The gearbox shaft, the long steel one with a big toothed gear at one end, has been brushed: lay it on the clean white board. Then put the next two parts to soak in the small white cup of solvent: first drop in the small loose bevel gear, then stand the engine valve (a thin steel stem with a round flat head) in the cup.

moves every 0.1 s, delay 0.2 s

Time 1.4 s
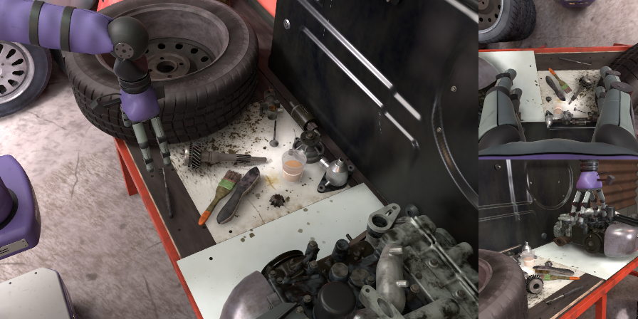C547 R454687434500600500456500590126t518426647i518574647m482574647r482426647e372616434

hold
R503502505500501500500t500506500i500494500m500494500r500506500
R508505514500502500500t500512500i500489500m500489500r500511500
R513508522500503500500t500511500i500489500m500489500r500511500
R515510526500505500500t500509499i500490499m500490499r500510499
R516513528500505500500t500506500i500489500m500489500r500511500
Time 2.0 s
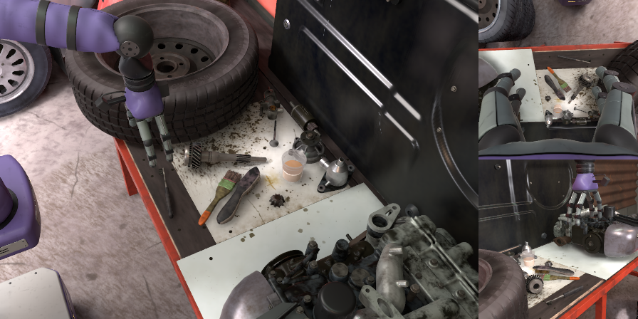C547 R457688439500600500458500591113t518435647i518565647m482565647r482435647e373616434

R517514529500505500500t500505500i500489500m500489500r500511500
R517516529500505500500t500505500i500488500m500488500r500512500
R516517528500506499500t500507500i500489500m500489500r500511500
R516519527500506499500t500508500i500489500m500489500r500511500
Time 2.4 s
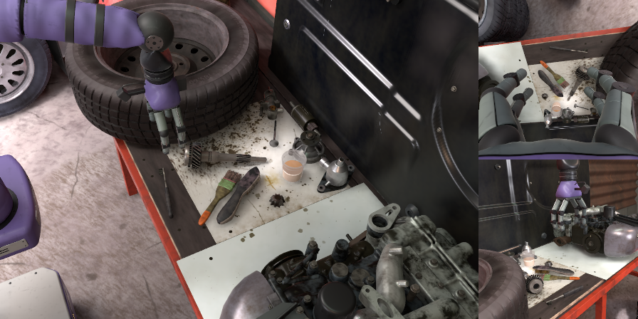C547 R464694451499600500465500594092t518444647i518552647m482552647r482448647e382619438

R515520526501505500500t500508500i500495500m500495500r500505500
R515521526501505500500t500509500i500495500m500495500r500505500
R514523524500506499500t500509500i500496500m500496500r500504500
R514524523500506499500t500498500i500498500m500498500r500502500
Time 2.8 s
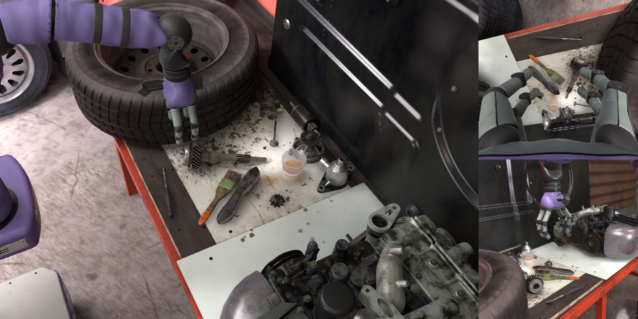C547 R471703463499600500473500596071t518454647i518541647m482541647r482459647e391624443

R513525522500505500500t500509499i500482497m500482497r500518497
R512527521500505500500t500503500i500499500m500499500r500501500
R512528520500505499500t500504500
R510527517501505499500
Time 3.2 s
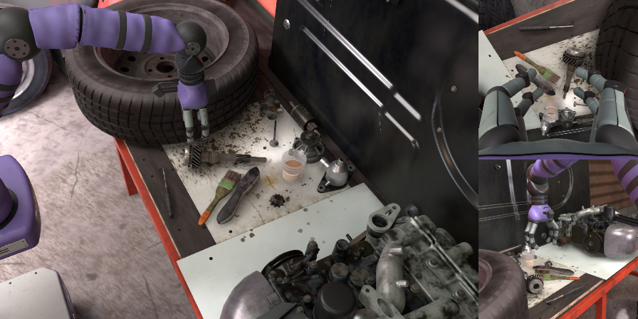C547 R477714474500600500482500598052t518462646i518530646m482530646r482470646e400631448

R509526515501505500500
R507524512500505500500
R506523510500504500500
R505520509500503499500
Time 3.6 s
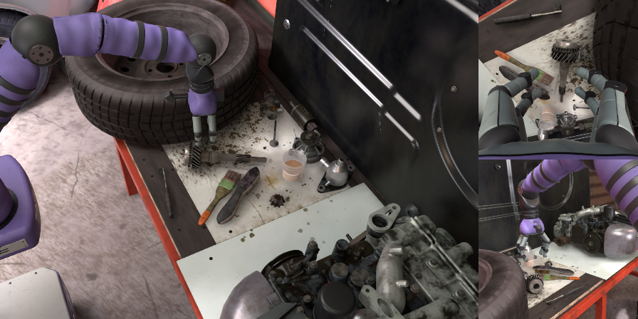C547 R482726481499600500490500599058t518463647i518537647m482537647r482463647e407638454

R504518508500502499500
R503514506500502500500
R503512504500502500500
R502508503
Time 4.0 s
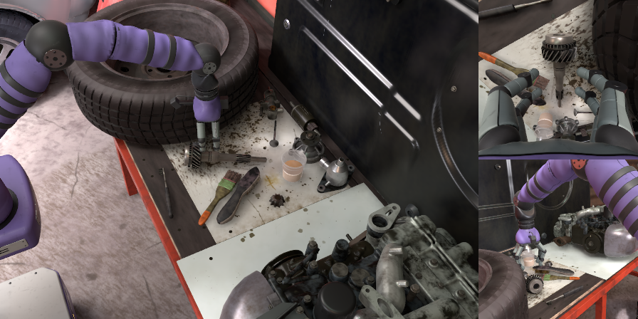C547 R484735485500600500494500600058t518463647i518537647m482537647r482463647e411643457

R500503501
hold
hold
R500502500t500501500i500499500m500499500r500501500
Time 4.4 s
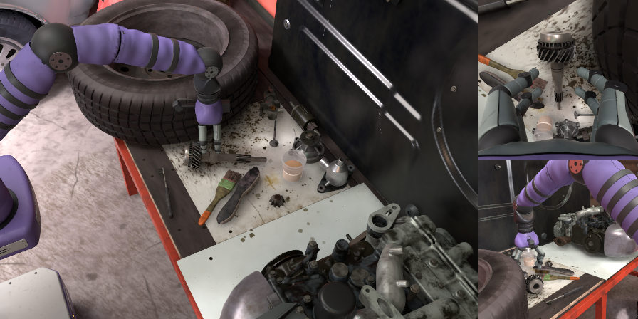C547 R485738486500600500495500600058t518463647i518537647m482537647r482463647e413645458

R500513499t500505500i500495500m500495500r500505500
R500525498
R500528499t500505500i500495500m500495500r500505500
R500525500t500505500i500495500m500495500r500505500
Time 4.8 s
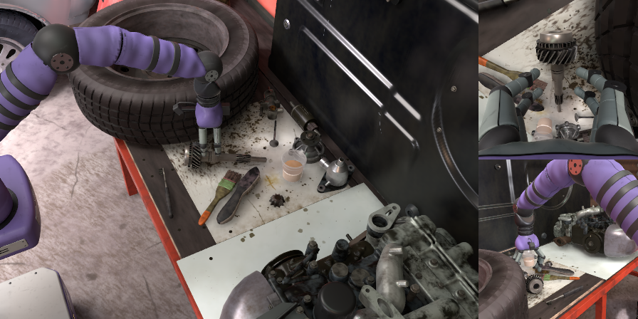C547 R485741486500600500495500600055t518464647i518536647m482536647r482464647e413646458

R500519500t500505500i500495500m500495500r500505500
R500514499t500505500i500495500m500495500r500505500
R500507499t500505500i500494500m500494500r500506500
R500502500t500505500i500494500m500494500r500506500
